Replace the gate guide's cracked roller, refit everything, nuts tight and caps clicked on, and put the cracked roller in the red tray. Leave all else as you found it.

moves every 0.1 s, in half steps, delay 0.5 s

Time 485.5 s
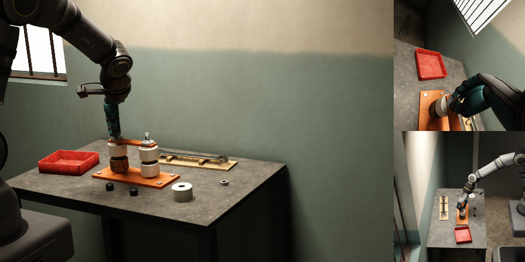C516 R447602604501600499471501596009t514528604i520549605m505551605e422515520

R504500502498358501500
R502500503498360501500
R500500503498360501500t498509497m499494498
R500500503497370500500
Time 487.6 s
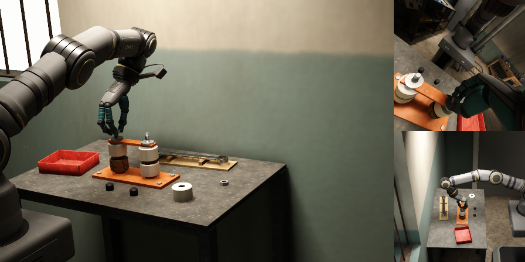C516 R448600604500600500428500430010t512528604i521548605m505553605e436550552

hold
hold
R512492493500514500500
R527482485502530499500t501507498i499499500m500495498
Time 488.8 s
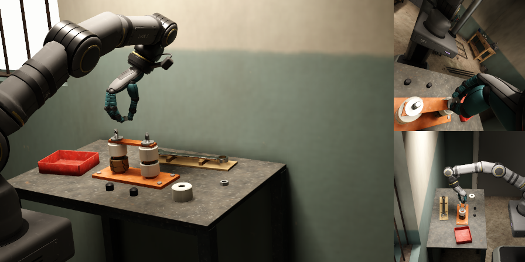C516 R456591600501600500403501476010t512528604i519548605m506553605e441542543

R564602468500578500500
R561612468500576500500
R561612468500574500500e511500477
R559612469502572499500
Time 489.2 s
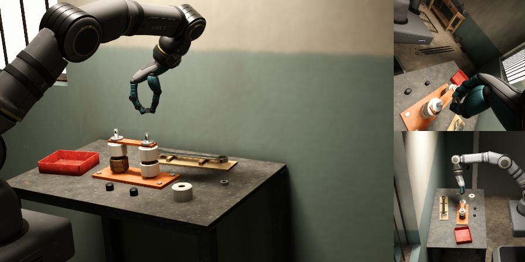C516 R470587593500600500407501537010t512528604i519549605m506553605e444533529

R552604472502562499500
R542594476500552497500
R528574484499534498500
R514554492499520498500
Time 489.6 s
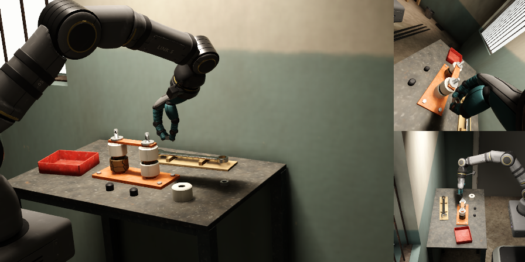C516 R480603588500600500432500574010t512528604i519549605m506553605e446530522

R506532498
R500518500
hold
hold
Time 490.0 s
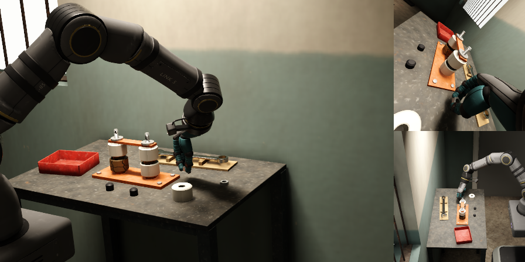C516 R488620583500600500462500592010t512528604i519549605m506553605e449532519

hold
Rt500503499i500499500m500498499
Rt500501500i500501500m500499500
Rt500499500m500501500
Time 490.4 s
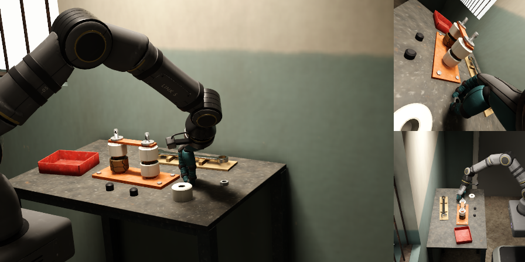C516 R490626583500600499467501595010t512528604i519549605m506552605e451534519

Rt500498500i500502500m500502500
Rt500498500i500503500m500503500
Rt500497500i500503500m500503500
Rt500490500i500512500m500510500
Rt501487500i500515500m500511500
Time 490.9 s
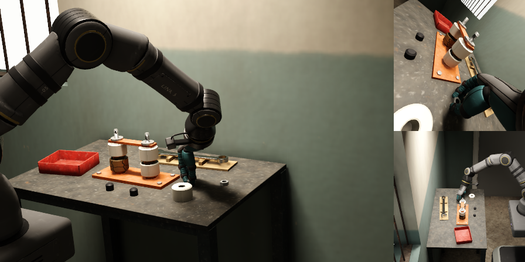C516 R489626583500600500467501594011t512527604i519549605m506553605e451534519

Rt501487500i500515500m499511500
Rt501495500i500511500m499508500
Rt500501500
Ri501503500m500502500
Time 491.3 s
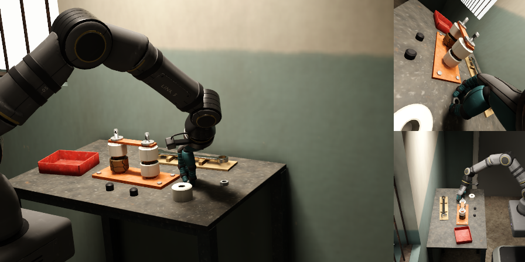C516 R489626583500600499467501594016t512525604i519552605m506555605e451534519

Ri501501500
Ri501499501m500499501
Ri500500501m500500501
Ri500495500m500496500
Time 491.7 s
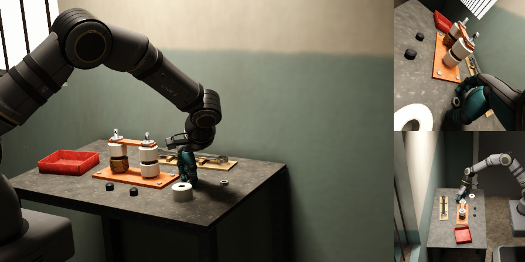C516 R489626583500600500467501594041t513513604i519567605m505567605e451534519

Ri500495500m500495500
hold
Rt500502500i500499500m501500500
Rt500507500i499497500m500499500
Rt501509499i499496499m500498499
Rm500497499
R502498499500500500500t500495500i500498500m500499500
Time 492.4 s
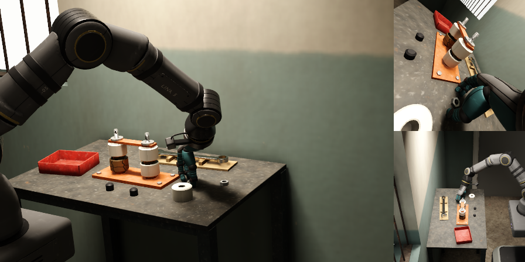C516 R489626583500600500467500594036t513516604i520565605m505563605e451534519

R500488500m500501501
R495470504500506500500i501500501
R484448509500512500500
R470424517500522500500
R457406522500532500500
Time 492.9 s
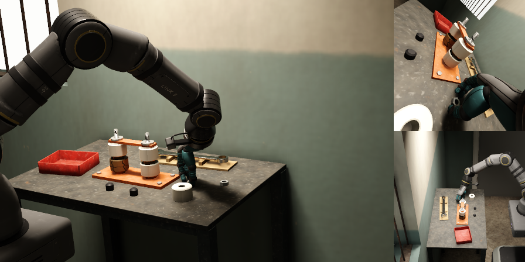C516 R489626583500600500467500594026t513523604i519562605m505562604e451534519

R447394526500540500500
R441388528500544500500
R438396531501550502500
R430410534501554502500
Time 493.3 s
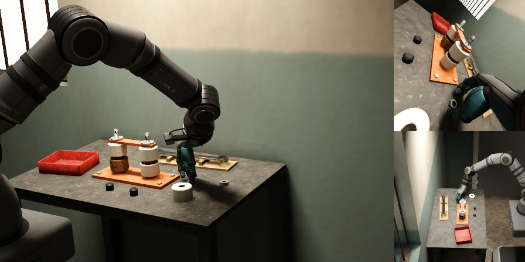C516 R489622583500600500470500595033t513516604i520562605m505563605e449532519

R420438539501562502500
R410470543500570500500
R412500545500570500500
R422520540500562500500
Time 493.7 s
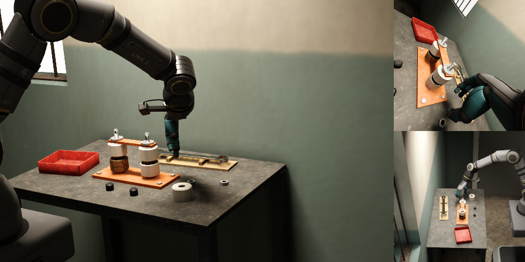C516 R481606587501600499489501599034t513516604i520562606m505563605e435520517

R444532531503544500500
R467540519503526500500
R487544509
R497542502
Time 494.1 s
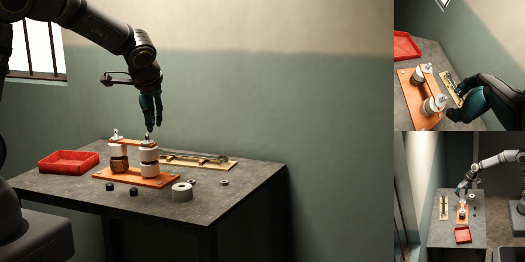C516 R469594593500600499523501597034t513516604i520562606m505563605e418513515

R500534500
R500524500
R502514499
R503508500
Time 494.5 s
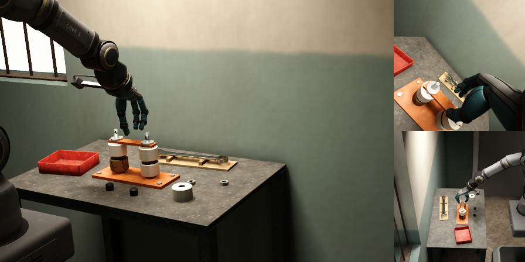C516 R458599598501600499550500587034t513516604i520562606m505563605e412512516

hold
hold
hold
Rt500502501i500496500m500497500
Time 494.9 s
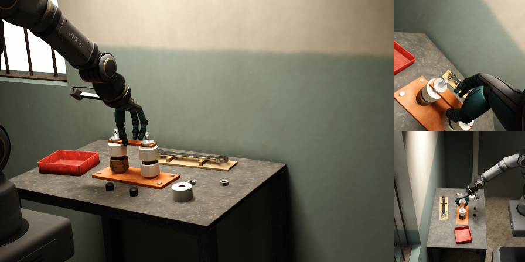C516 R457605598500600500551500586034t513516604i520562606m505563605e414513519

Rt500508501i500491500m500491500
Rt500512500i500493500m500488500
Rt500508500i499493500m500495500
Rt500505500i499495500m500495500
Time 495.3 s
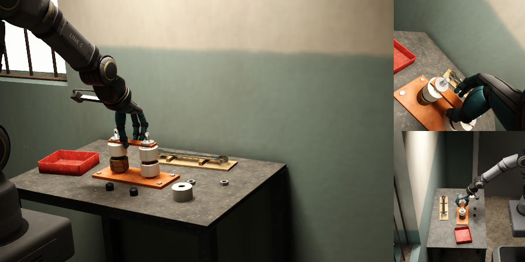C516 R457606599500600500551500586034t513516604i520562606m505563605e414513520

Rt500503499i499496499m500498499
Rt501508497i499495498m500495498
Rt501513496i499494498m500494497
Ri499494498
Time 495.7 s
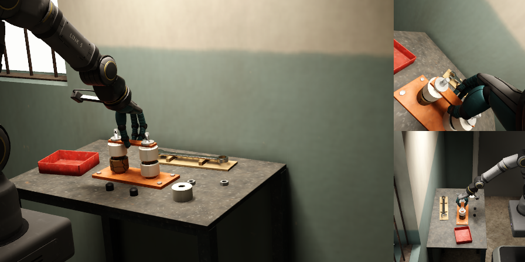C516 R457606598500600500551500586019t513523605i521555606m505555606e414513520

R502498499t501513496i499493498m500494497
hold
R502496499
R500494500
hold
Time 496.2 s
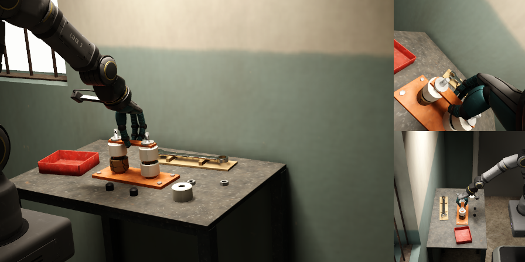C516 R457606598500600500551500586017t513523604i520553606m506554605e414513520

R500492500
R500484500
R502476499
R502470499
R502466499
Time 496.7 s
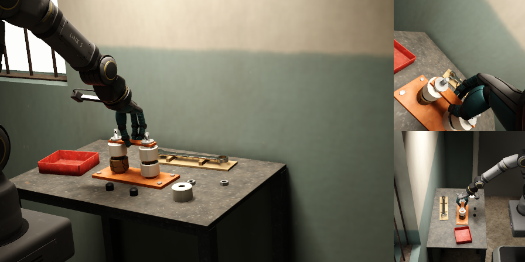C516 R457605598500600500551500586017t513524604i520553606m506554605e414513520

R500464500
R500462500
R500464500
R504466499
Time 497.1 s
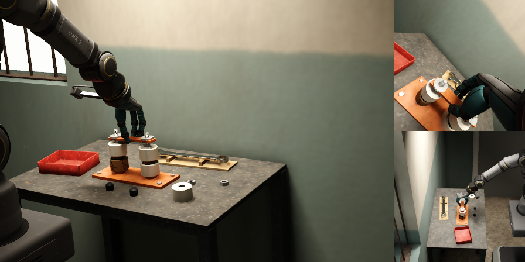C516 R457603598500600500551500586017t513524604i520554606m506554605e413512519

R512470496500498500500
R526476491500494500500
R543484484500490500500
R558492477501486502500
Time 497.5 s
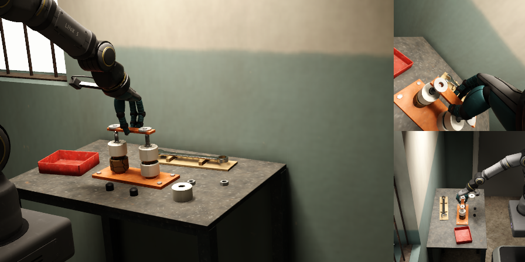C516 R457598598500600500551500586017t513524604i520554606m506554605e412511516

R569496472501484502500
R572498470500484500500
R575498470500482500500
R574500468499482498500
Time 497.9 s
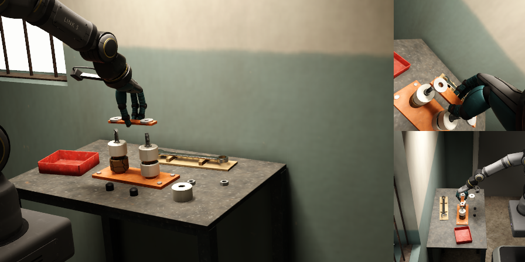C516 R459593598500600500549500587017t513524604i520554606m506554605e411511515

R575500470500482500500
R572502470500484500500
R567512473500484500500
R559524476500486500500
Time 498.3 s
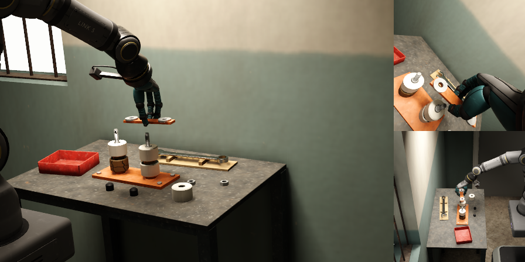C516 R470592593500600500542500591017t513524604i520554606m506554605e415512515

R549542479500488500500
R541554482500490500500
R534564485500492500500
R533568488499492498500
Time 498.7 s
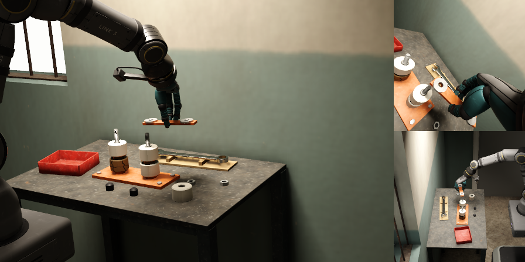C516 R483593588500600500532500595017t513524604i520554606m506554605e423514516

R533570488499492498500
R533570488500492500500
R531568488500492500500
R528566487
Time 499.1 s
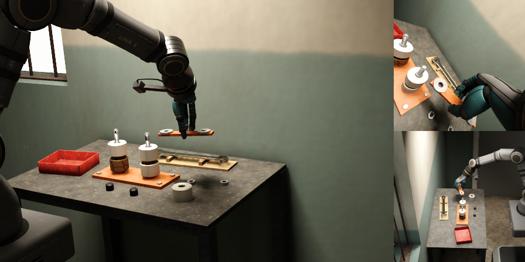C516 R490600585500600500526500597017t513524604i520554606m506554605e429517517

R523560488502496499500
R517552493502496499500
R509540496
R504530499
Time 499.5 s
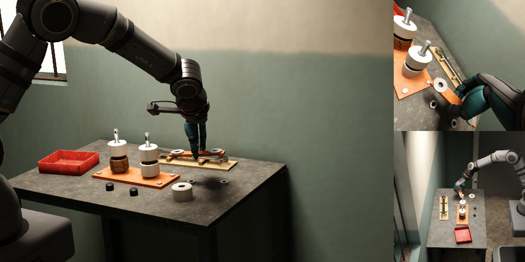C516 R495611583500600499521501598017t513524604i520554606m506554605e438522518

R502520499
R502512499
hold
R500502500
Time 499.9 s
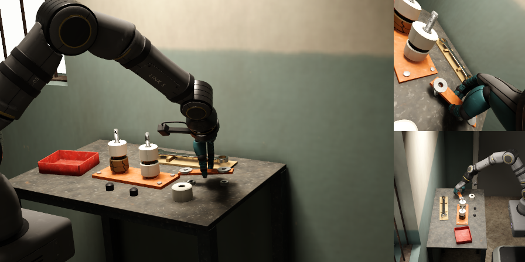C516 R499621581500600500519500598017t513524604i520554606m506554605e445528518

hold
hold
hold
hold
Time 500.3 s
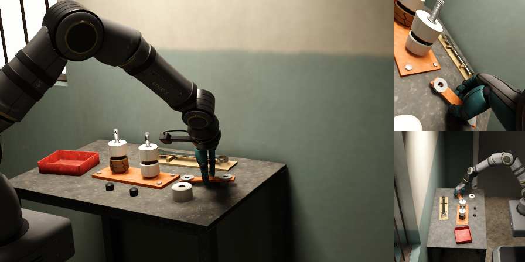C516 R500625581500600500518500598017t513524604i520554606m506554605e448531517

R498498501
Rt500512497i500493498m499494498
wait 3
Rt500506499i499497499m500497499
Rt501500500i499500500m501500500
